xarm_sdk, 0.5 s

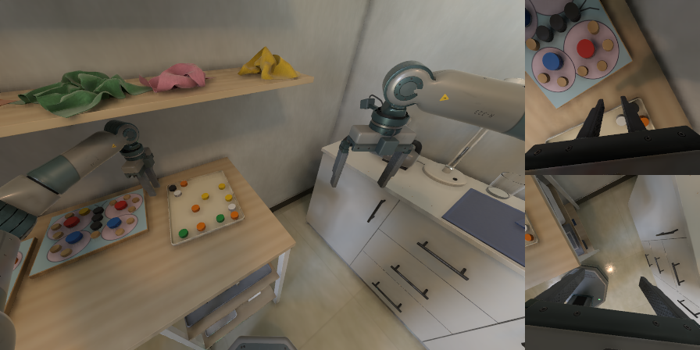R 515 -271 240, 0 0 -100, 0 -100 0, 128. L 653 460 64, 0 0 -100, 99 13 0, 40. Base. Camera 140 2 585, 76 1 -65, 1 -100 0
right.set_servo_cartesian([515.5, -270.7, 240.4, 179.9, 0.1, 0.0])
right.set_gripper_position(850)
left.set_servo_cartesian([652.5, 460.3, 64.1, -179.8, 0.0, 97.6])
left.set_gripper_position(263)
base.move(0.0, 0.0, 0.0)

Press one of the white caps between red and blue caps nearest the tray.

right.set_servo_cartesian([515.4, -271.1, 240.2, 180.0, 0.1, 0.0])
left.set_servo_cartesian([677.5, 389.1, 44.4, -180.0, -0.2, 85.6])
base.move(0.0, -0.1, 0.0)
